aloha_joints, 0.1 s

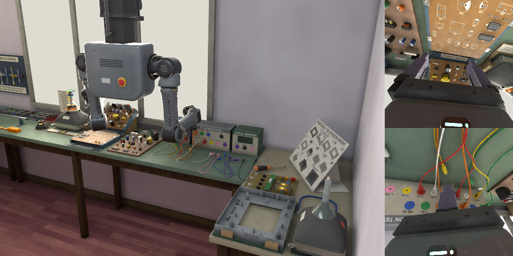R joints -6 2 3 106 -50 -74 26, 445 -183 105, 36 16 -92, -40 92 0, 0. L joints -5 -10 33 124 53 -100 -87, 337 439 184, 39 -1 -92, 2 100 0, 94. Torso joints 528. Base. Camera -1500 -1006 887, 87 36 -33, 38 -92 0
[-0.085, -0.172, 0.582, 2.168, 0.917, -1.744, -1.518, 1.00, -0.107, 0.043, 0.047, 1.856, -0.870, -1.285, 0.446, 0.00, 0.528, 0.000, 0.000, 0.000]

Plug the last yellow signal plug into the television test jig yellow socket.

[-0.085, -0.172, 0.582, 2.168, 0.917, -1.745, -1.518, 1.00, -0.085, 0.073, 0.027, 1.787, -0.883, -1.224, 0.396, 0.00, 0.528, 0.000, 0.000, 0.000]
